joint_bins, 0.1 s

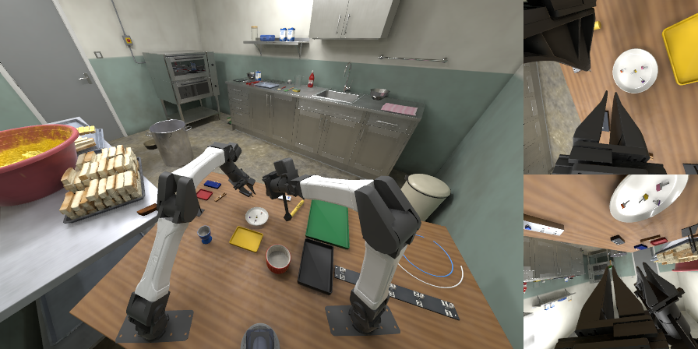R joints 30 12 108 5 87 -4, 479 -46 961, 67 46 -59, -58 81 -2, 6. L joints 21 47 47 72 65 58, 479 24 965, 5 -47 -88, -54 73 -42, 12. Camera -74 -2 1508, 79 -2 -62, -2 -100 0

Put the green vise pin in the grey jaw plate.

122 137 113 145 130 129 0 138 124 131 126 148 109 40
